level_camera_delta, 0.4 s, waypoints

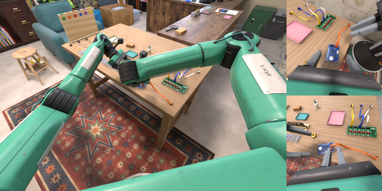R 0 416 483, 24 70 67, 94 0 -34, 18. L -76 435 573, 69 68 -24, -34 1 -94, 80. Camera 535, 0 75 66, 100 0 0

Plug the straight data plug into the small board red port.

done
